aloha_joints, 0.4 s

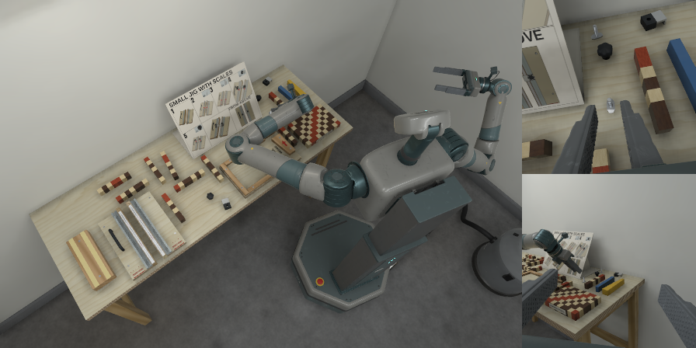R joints -10 46 59 118 -53 82 -26, 403 -457 304, 60 80 -7, 78 -60 -19, 128. L joints 71 38 -77 121 -143 100 88, 660 193 87, 62 16 -77, 25 -97 0, 30. Torso joints 697. Base. Camera -324 719 1472, 43 -20 -88, -38 -92 2
[1.242, 0.660, -1.345, 2.114, -2.490, 1.740, 1.543, 0.23, -0.174, 0.797, 1.031, 2.056, -0.924, 1.423, -0.461, 1.00, 0.697, 0.000, 0.000, 0.000]

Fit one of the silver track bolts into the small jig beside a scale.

[1.193, 0.659, -1.369, 2.004, -2.559, 1.624, 1.501, 0.23, -0.174, 0.797, 1.032, 2.056, -0.924, 1.423, -0.461, 1.00, 0.697, 0.000, 0.000, -0.001]
